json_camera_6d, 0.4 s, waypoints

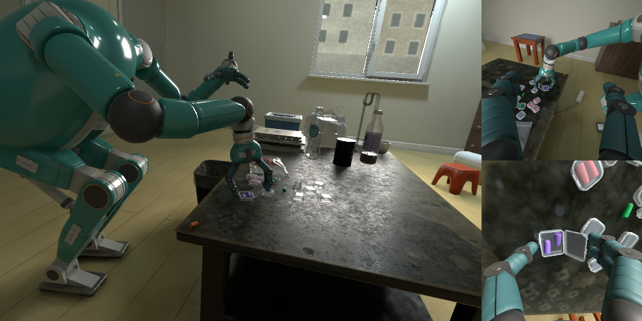R 29 83 790, 13 93 33, 96 -20 17, 77, tips 0 -47 146, 12 48 147, -12 48 147. L -51 -293 987, 0 51 -86, -99 -10 -6, 126, tips 0 75 145, 12 -74 147, -12 -74 147. Camera 337, 7 -95 -29
{"right": {"position": [0.029, 0.083, 0.790], "rotation": [-0.227, -0.300, 0.927, 0.965, -0.198, 0.172], "gripper": 0.077, "thumb": [0.000, -0.047, 0.146], "index": [0.012, 0.048, 0.147], "middle": [-0.012, 0.048, 0.147]}, "left": {"position": [-0.051, -0.293, 0.987], "rotation": [0.120, -0.852, -0.510, -0.993, -0.105, -0.058], "gripper": 0.126, "thumb": [0.000, 0.075, 0.145], "index": [0.012, -0.074, 0.147], "middle": [-0.012, -0.074, 0.147]}}

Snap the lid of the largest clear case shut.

{"right": {"position": [0.025, 0.081, 0.789], "rotation": [-0.226, -0.304, 0.926, 0.952, -0.272, 0.143], "gripper": 0.067, "thumb": [0.000, -0.044, 0.146], "index": [0.012, 0.040, 0.147], "middle": [-0.012, 0.040, 0.147]}, "left": {"position": [-0.051, -0.293, 0.987], "rotation": [0.120, -0.852, -0.510, -0.993, -0.105, -0.058], "gripper": 0.126, "thumb": [0.000, 0.075, 0.145], "index": [0.012, -0.074, 0.147], "middle": [-0.012, -0.074, 0.147]}}
